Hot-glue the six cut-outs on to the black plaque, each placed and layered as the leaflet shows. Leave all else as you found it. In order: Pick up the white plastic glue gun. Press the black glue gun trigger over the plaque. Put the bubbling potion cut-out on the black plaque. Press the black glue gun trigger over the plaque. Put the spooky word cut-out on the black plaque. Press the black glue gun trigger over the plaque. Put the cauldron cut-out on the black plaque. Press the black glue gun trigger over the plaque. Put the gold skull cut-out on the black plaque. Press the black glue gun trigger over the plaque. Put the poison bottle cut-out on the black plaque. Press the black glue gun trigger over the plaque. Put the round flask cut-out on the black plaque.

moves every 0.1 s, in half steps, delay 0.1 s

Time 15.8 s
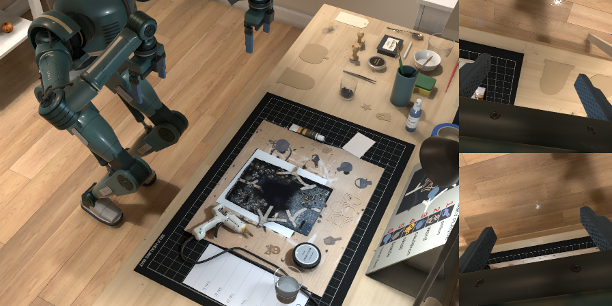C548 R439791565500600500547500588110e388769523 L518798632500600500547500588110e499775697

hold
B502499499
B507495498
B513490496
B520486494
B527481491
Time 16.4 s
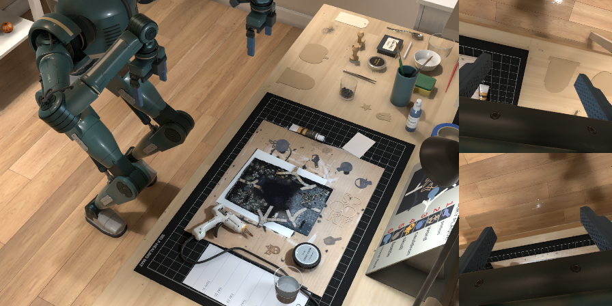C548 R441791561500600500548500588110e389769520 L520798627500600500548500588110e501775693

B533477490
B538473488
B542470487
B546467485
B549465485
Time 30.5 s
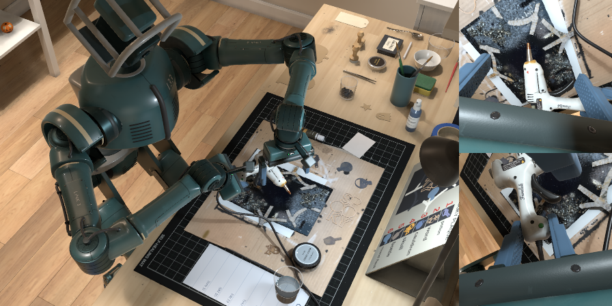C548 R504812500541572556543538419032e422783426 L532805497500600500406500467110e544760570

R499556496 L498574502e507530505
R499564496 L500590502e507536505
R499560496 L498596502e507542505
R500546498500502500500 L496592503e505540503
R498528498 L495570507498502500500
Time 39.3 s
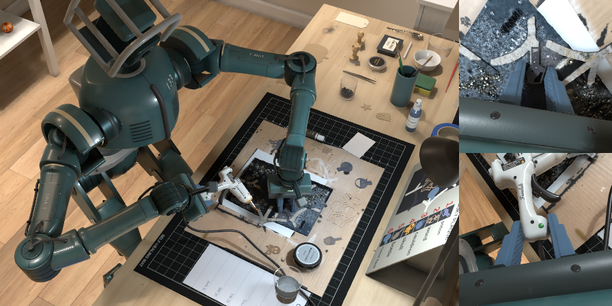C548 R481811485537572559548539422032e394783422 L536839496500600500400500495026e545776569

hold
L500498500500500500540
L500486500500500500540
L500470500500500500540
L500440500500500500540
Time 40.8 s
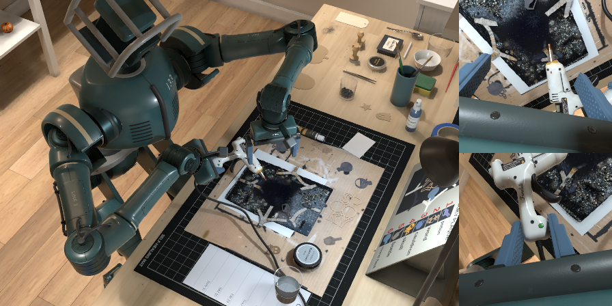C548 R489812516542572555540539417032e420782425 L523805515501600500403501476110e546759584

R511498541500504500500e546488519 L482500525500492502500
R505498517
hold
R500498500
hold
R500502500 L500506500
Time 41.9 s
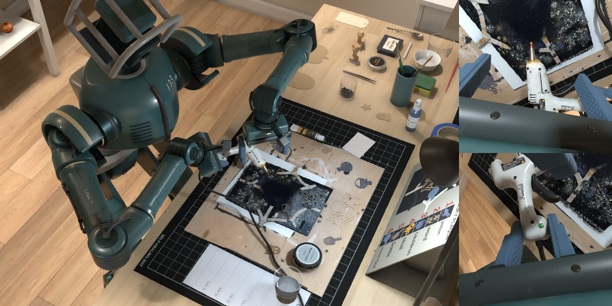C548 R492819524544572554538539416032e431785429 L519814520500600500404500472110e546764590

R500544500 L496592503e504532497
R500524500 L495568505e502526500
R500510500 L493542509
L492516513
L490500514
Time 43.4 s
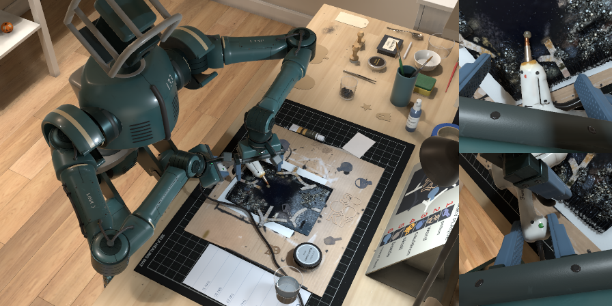C548 R492829524543572554539539417032e430792430 L517834524500600500404500471110e547772592

R500496500 L513446482500496500460
R500486502 L518430487500486500460
R500466500 L534442484498464500460
R500450498 L551464477500442500460
R499438494e501458496 L566486473500422500460
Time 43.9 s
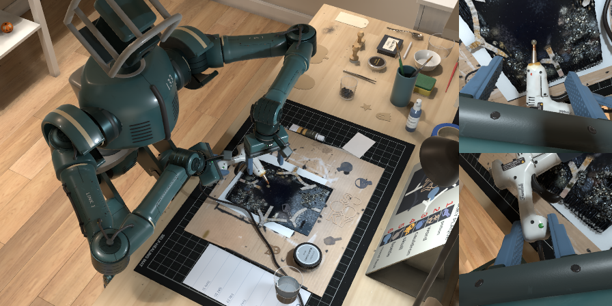C548 R492826524543572554538539416032e430790430 L522821520500600500409500459077e547767590

R496436487e493454493 L576500467500410500460
R490450467502498500500 L581508466500404498460
R487468447502494500500 L581510466500404498467e500500474
R482484432500494498500 L581508466500404498500e499498470
R481494422500494498500 L581508466500402498500e498498464
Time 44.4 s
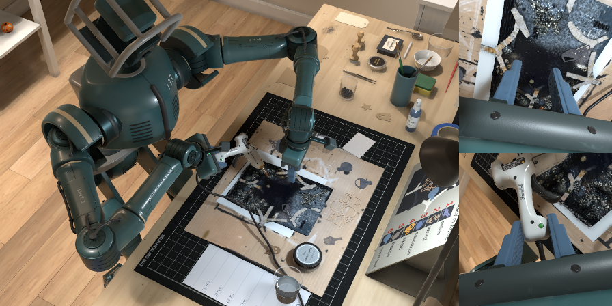C548 R490812517542572555540540417032e423781426 L543821511500600500469500405032e547766585

R478498419500492500500 L581510466500402498500
R480498418500492500500 L581510466500404498500
R480498420500492500500 L580508468499406496500
R481500426500494500500 L574506469499412496500
R484500440500496500500 L558506474500430498500
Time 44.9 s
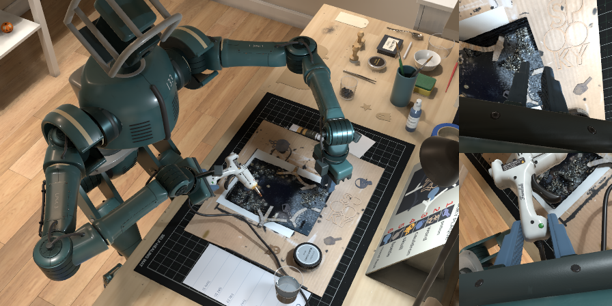C548 R484811495538572558546540420032e402782422 L565823502499600500557501418017e546767574

R489498457500496498500 L541506481500450498500
R494498479 L523502490500472498500
R499500492 L508500497
hold
R502500500500500500500
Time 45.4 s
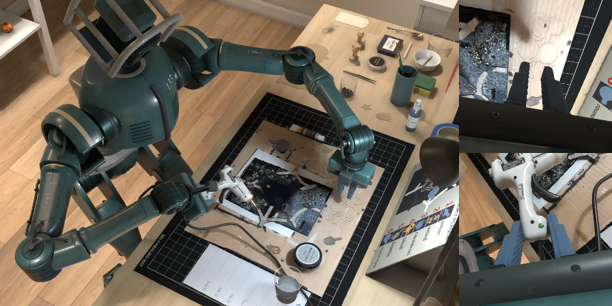C548 R481811485537572559548539422032e394783422 L575824498500600500585500447017e544768566

L500500500500500500500
hold
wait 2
R500498502
hold
hold
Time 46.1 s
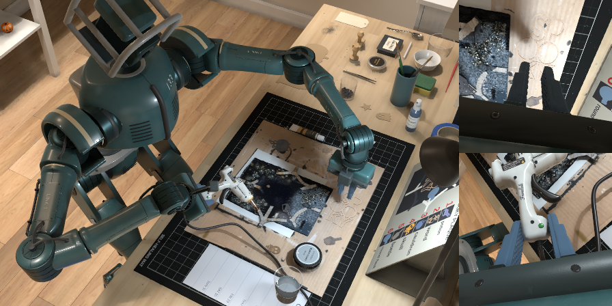C548 R482811485537572559548539422032e395783422 L575824498500600500585500447017e544768566

hold
L502514500
L502530500
R500498500 L502550500
L502560500
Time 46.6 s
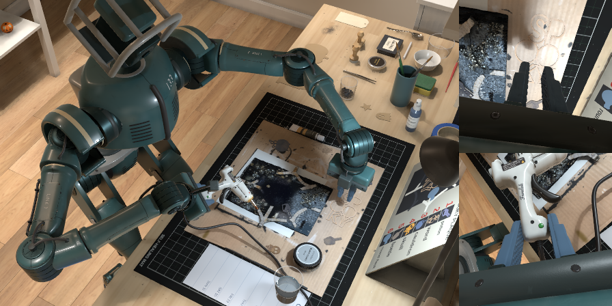C548 R482811485537572559548539422032e395783422 L575828498500600500585500447017e544770565

L502556500
L502544500
L500530500
L500520500
L500510500
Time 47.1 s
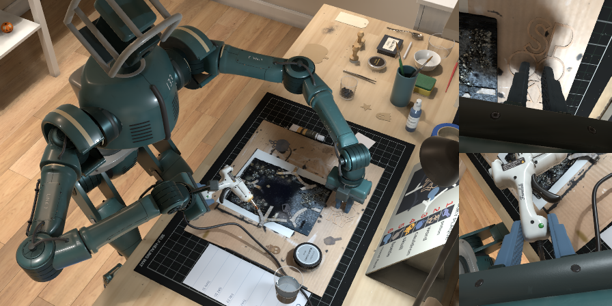C548 R482811485537572559548539422032e395783422 L575840497500600500585500447017e544776564

L500504500
hold
hold
L500502500
L500500500500500500489
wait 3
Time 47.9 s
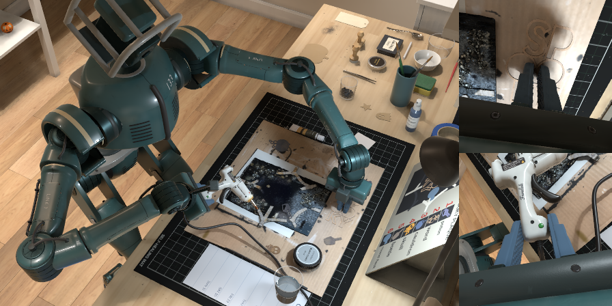C548 R482811485537572559548539422032e395783421 L576841497500600500585500447007e544777565

hold
L500492500500500500497
L498482500
L489470504500510500500
L475466506500524500500
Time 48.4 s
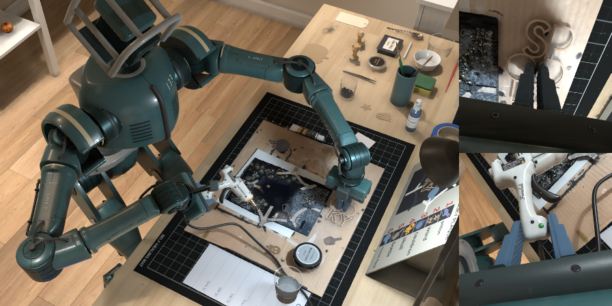C548 R482811485537572559548539422032e395783422 L575838498500600500584500446006e544776565

L451472512500548500500
L428484518500570502500
L413492523500586502500e508482545
L403498525500594502500e506488537
L399500525500598502500e504494536
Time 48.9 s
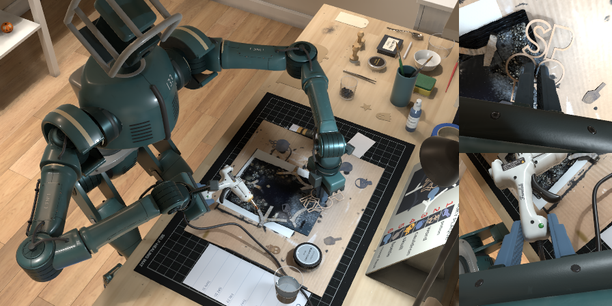C548 R482811485537572559548539422032e395783422 L557833502500600500539500408006e546771574

L401500525500596502500
L409502524502588502500
R500498500 L420504520500578502500
L443508514500556502500
L469510507500530502500
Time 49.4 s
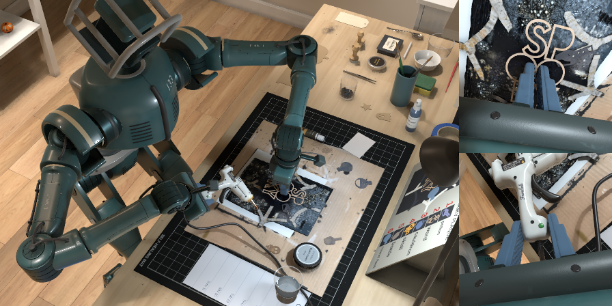C548 R482811485537572559548539422032e395783421 L533834508500600500461500408006e547771581

L486508502500512502500
hold
hold
hold
L500504500500500498500
L502510498497500496500
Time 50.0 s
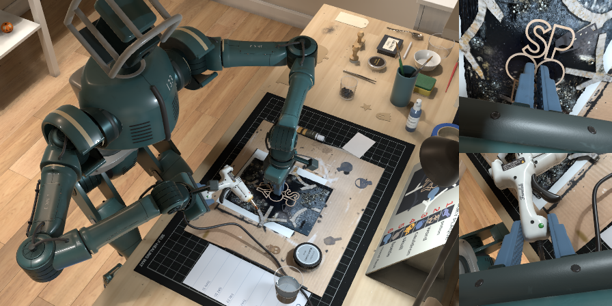C548 R482811485537572559548539422032e395783421 L531835509500600500453500412006e547771581

L504514497495498495500
L504514499
L502512500498500498500
L502508500500500498500
L500504500
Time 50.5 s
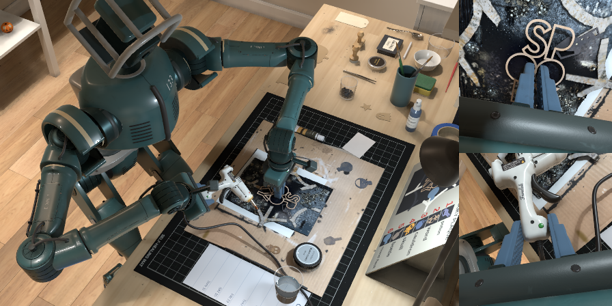C548 R482811485537572559548539422032e395783421 L531839508503600497453499412006e547773581

hold
hold
hold
L500500500500500500508
hold
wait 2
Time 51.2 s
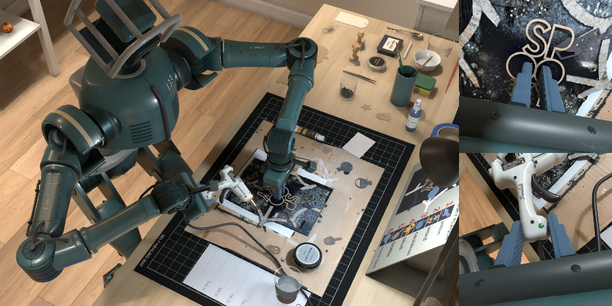C548 R482811485537572559548539422032e395783421 L531839508503600497453499412014e547773581

L500498502500500500540
L500488502500500500540
L500470500500500500540
L500440498500500500540
R500498502 L500412498500500500540
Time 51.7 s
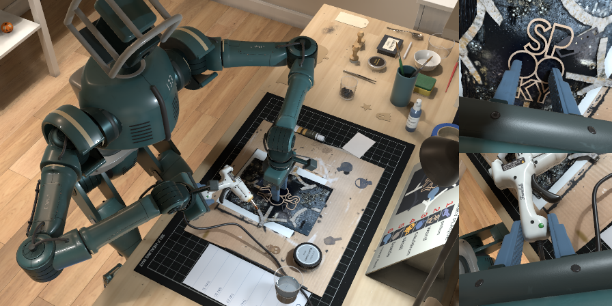C548 R482811485537572559548539422032e395783421 L531836508503600498453499412041e547772582

R504498513 L500392500500500500540e495450505
R513500530500502500500 L500386502500504500540e493446505
R524500557500506500500 L495404509503518504540e493458505
R534500579502508500500 L489432518505538505533e495476507
R538500593502510498500 L484464527505558505500e498490514
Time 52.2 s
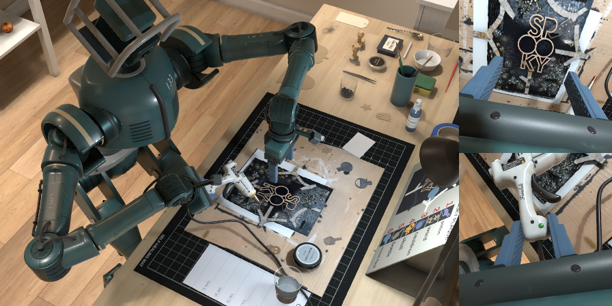C548 R485811492538573558546539420032e401783422 L531809509503600498448499414086e546760583

R540498595502510498500 L479488534505574503500
R538498595502508500500 L480500536502578502500
R537498587500508500500 L483502531502570502500
R527500566500506498500e574486532 L489500520502546500500
R517498542502504498500e542490519 L494500511500524500500
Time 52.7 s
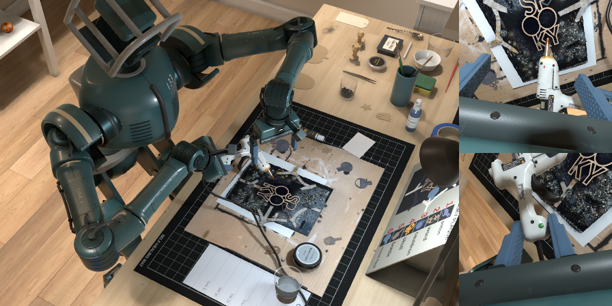C548 R495812517542573554539539417032e427780428 L526805517500600500408500462110e546760589

R507498519
L498500500500502500500
hold
hold
R500516498 L500522500
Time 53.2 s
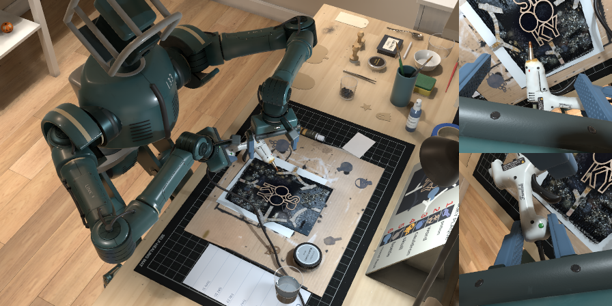C548 R498812523544572554538539416032e433779430 L525805519500600500404500472110e546760590

R500534498 L500546500
R500554498 L498574502
R500564498 L498590502
R499560496 L498596500
R500544498 L496590501
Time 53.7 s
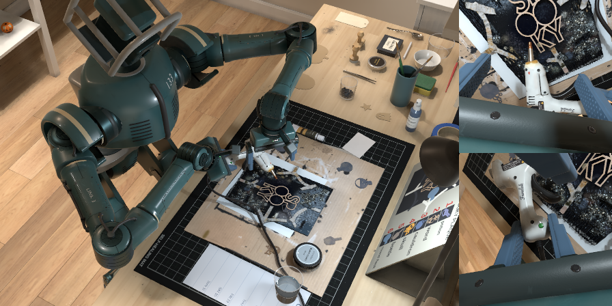C548 R497822522544572554538539416032e432786430 L525819519500600500404500472110e547767590

R500526500 L493568505
R500510500 L493542509
L492516512
R500498500 L490500516
L489494518
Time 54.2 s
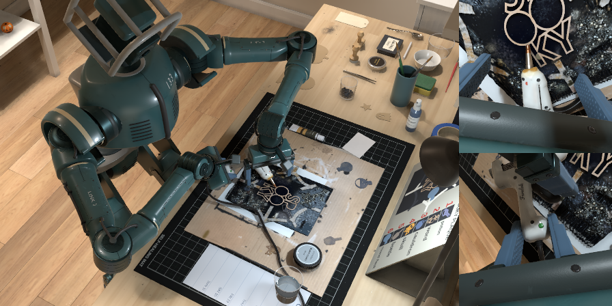C548 R497829522543572554538540416032e431790431 L523835521500600500404500472110e547774591

L490492516e497488509
Re502488498 L492494512
L495496507
hold
hold
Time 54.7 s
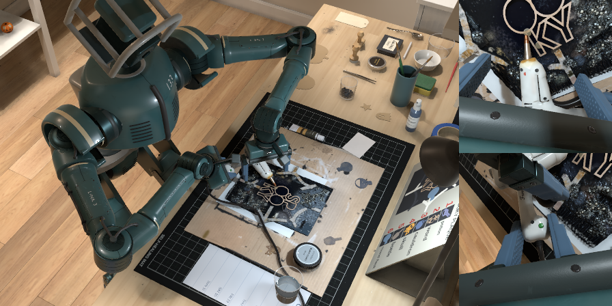C548 R497829522543572554539540417032e432789431 L522833523501600499404501471110e547772593

hold
hold
L502500498
L507500491
L510488484
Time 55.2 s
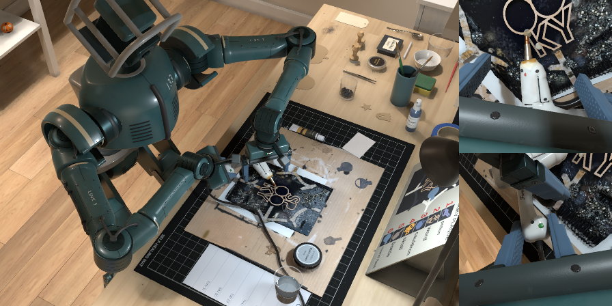C548 R497829522543572554539540417032e432789431 L522834523501600500404500471110e547772593

L511472482500502502460
L508442487500500502460
L506424499500498500460
L510434523500488500463
L517460550500476500500
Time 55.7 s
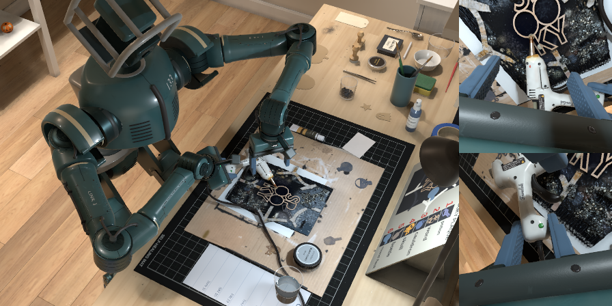C548 R498829522544572554538539416032e431789430 L524821521500600500405500470084e547768591

R500492500 L524494579500462500500
R500480500 L529520599500454500500
R500458500 L532536606500450500500
R500440498 L530538606500450500500
R496436489500498500500 L526532593502456500500
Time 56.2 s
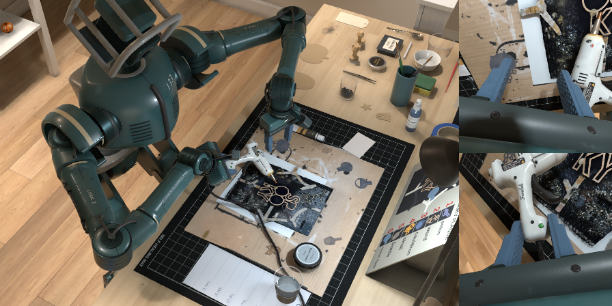C548 R497823522544572554538539416032e432786430 L532823544500600499424500436060e542770616

R490442475 L521524574502466500500
R481458448500496500500 L512516545502480500500
R474476427500492498500 L506508521500490500500
R469490412500492498500 L503502506500496500500
R466498406500492500500
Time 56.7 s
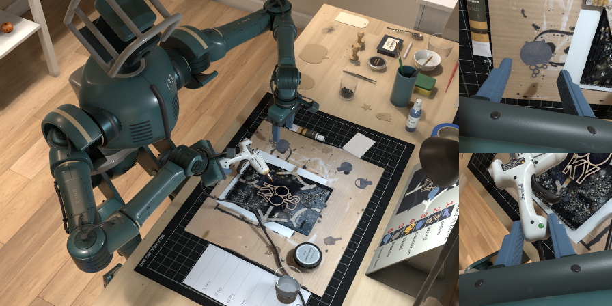C548 R493811509541572555542539418032e421780425 L535828558500600500440500420060e532774633

R469500410500492500500
R473500421500492500500
R481500446
R489500471500498500500
R496500489
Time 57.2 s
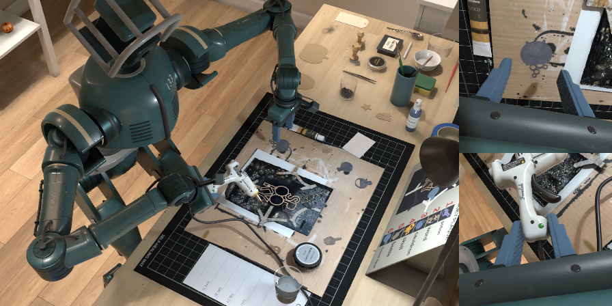C548 R485811490538572558547539421032e400782421 L535828558500600500440500420060e532774633

hold
hold
L500514500
L498530500
L498544500
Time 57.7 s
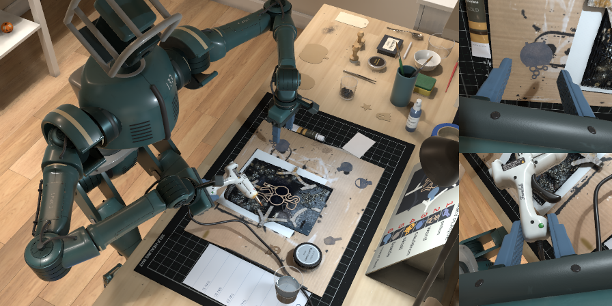C548 R485811489538572558547539421032e399782421 L535830558500600500440500420060e532775633

L498550500
L500542500
L500530500
L502516500
L500510502
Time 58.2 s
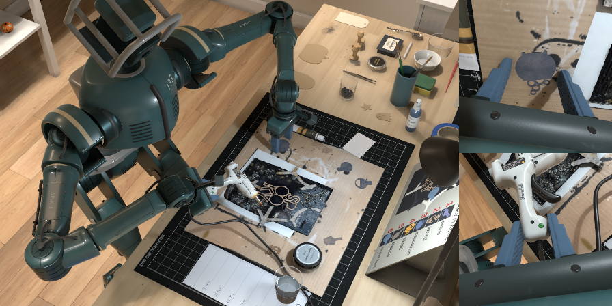C548 R485811489538572558547539421032e399782421 L535841558500600500440500420060e533777632

hold
hold
L500502500
L500500500502500500486
hold
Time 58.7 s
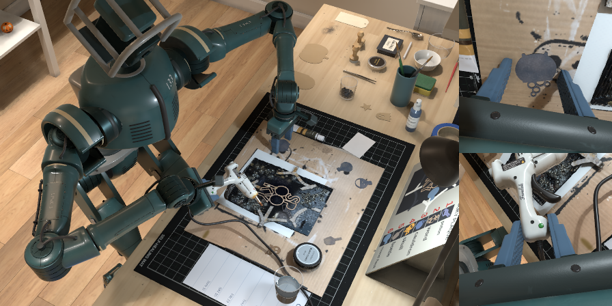C548 R485811489538572558547539421032e399782421 L535841558500600499440499420059e533777633

hold
L500500502
L500498502
L500492500500500500495
L500482498500502500500
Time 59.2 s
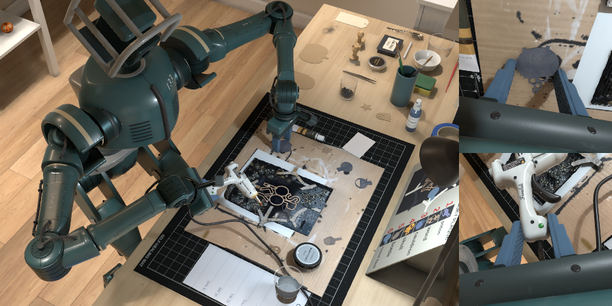C548 R485811489538572558547539421032e399782421 L535841558500600500440500420050e533777632

L499472494500510500500
L498466486500524500500
L497474472500548500500e516488473
L497484460500570502500e524486461
L496494452500586502500
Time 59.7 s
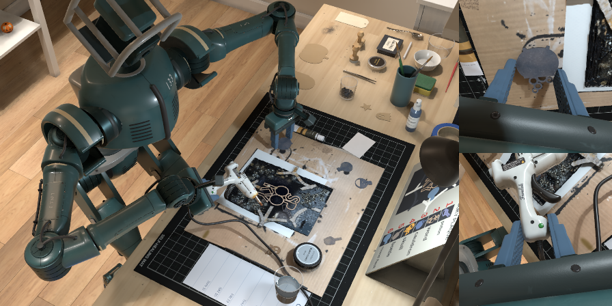C548 R485811489538572558547539421032e399782421 L535834554500600500421500439050e535775630

L495498448500594500500
L495500446500596500500
L495500446500596502500
L495498446500598502500e521492444
L495498446498598500500e517488444
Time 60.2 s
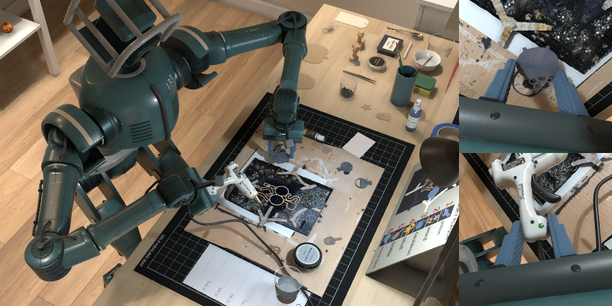C548 R485811489538572558547539421032e399782421 L534833540500600501402500522050e542774615

L495498446498596500500
L495500446500596502500
L495500446500598502500
L495500446500598500500
L495500446500596500500
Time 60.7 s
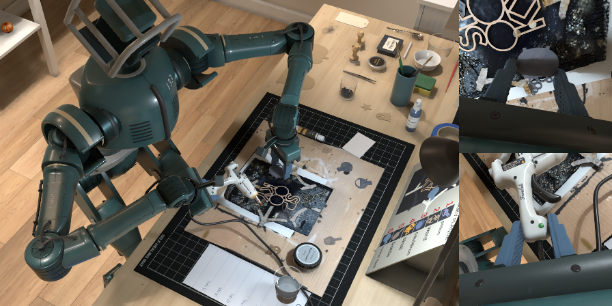C548 R485811489538572558547539421032e399782421 L532833525500600500458500591050e546773600

L495500448500592500500
L497504456500580500500e503496455
L497508468500562500500
L497508482500536500500
R500502500 L499508492500514500500
